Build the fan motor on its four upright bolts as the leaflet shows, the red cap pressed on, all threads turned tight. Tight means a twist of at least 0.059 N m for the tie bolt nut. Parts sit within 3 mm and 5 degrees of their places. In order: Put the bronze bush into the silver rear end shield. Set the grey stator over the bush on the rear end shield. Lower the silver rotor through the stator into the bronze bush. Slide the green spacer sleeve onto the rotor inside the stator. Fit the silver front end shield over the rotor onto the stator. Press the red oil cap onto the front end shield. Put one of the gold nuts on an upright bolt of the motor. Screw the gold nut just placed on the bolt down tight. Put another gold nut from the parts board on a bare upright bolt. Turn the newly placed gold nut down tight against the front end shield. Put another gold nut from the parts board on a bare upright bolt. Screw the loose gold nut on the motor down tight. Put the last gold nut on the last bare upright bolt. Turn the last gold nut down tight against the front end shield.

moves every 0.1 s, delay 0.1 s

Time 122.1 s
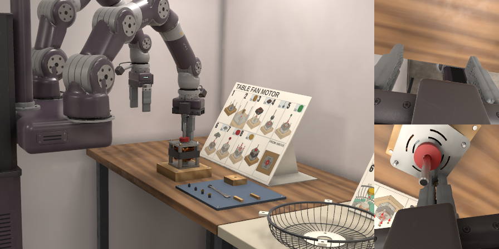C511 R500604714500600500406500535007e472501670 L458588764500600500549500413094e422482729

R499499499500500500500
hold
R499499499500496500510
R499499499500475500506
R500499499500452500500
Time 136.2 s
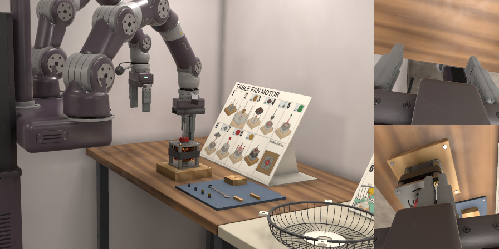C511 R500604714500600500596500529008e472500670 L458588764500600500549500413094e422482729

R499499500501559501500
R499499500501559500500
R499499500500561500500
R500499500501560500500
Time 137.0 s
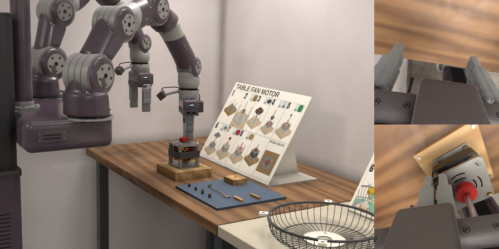C511 R500604714500600499507499400008e472501670 L458588764500600500549500413094e422482729

R500499499501560500500
R500499499501560500500
R500499499501560500500
R500499499500560500500
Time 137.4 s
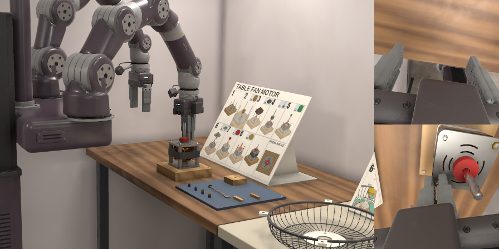C511 R500604714500600500426500433008e472501670 L458588764500600500549500413094e422482729

R500499499500560500500
R500499499500560500500
R499499499501555500500
R499499499501535499500
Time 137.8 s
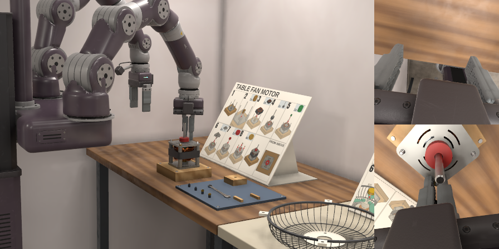C511 R500604714499600499401499515008e472501670 L458588764500600500549500413094e422482729

Re502498503
R499499499500502500500
hold
R499499499500496500510
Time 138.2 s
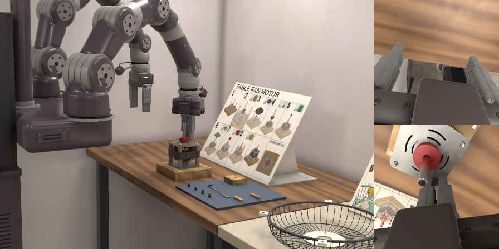C511 R500604714500600500407500536008e472500670 L458588764500600500549500413094e422482729

R499499499500475500505
R499499499500452500500
R500499499500442500500
R500499499500440500500
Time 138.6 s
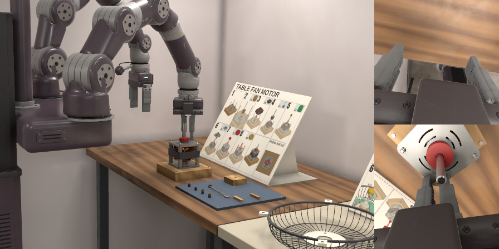C511 R500604714500600500401500489013e472500670 L458588764500600500549500413094e422482729

R500499499500440500500
R500499499500439500500
R500499499500441500500
R499499498500441500500
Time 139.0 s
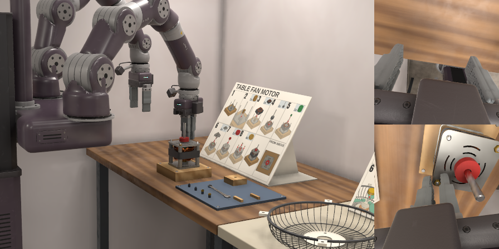C511 R500604714500600500447500415013e472500670 L458588764500600500549500413094e422482729

R499499498500440500500
R500499499500440500500
R500499499500441499500
R500499499500441499500
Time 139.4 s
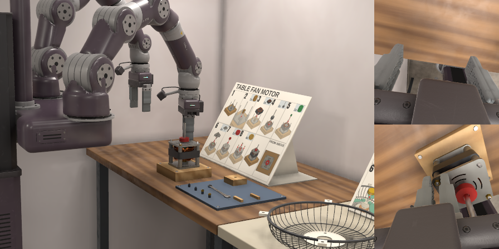C511 R500604714499600500534500406013e472500670 L458588764500600500549500413094e422482729

R499499499500441500500
R499500499500441500500
R500499499500440500500
R500499498499440500500
